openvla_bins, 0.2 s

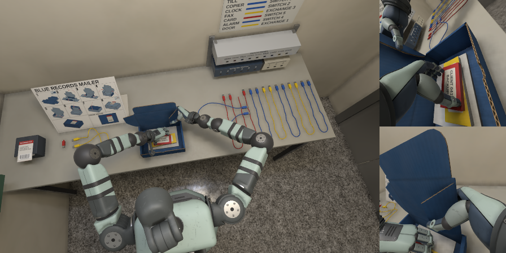R -104 -54 1169, -86 35 37, -23 -91 34, 42, tips 13 3 105, 18 58 106, 3 57 105, -10 58 102. L -156 69 1240, 2 35 94, -76 62 -22, 72, tips 12 5 104, 18 -80 105, 3 -80 105, -10 -81 102. Base. Camera 2084, 0 -35 -94

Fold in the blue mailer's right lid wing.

128 128 128 128 128 128 114 128 128 128 128 125 128 128 127 128 128 127 128 128 128 128 128 128 128 218 128 128 128 128 128 128 128 128 128 128 128 128 128 128 128
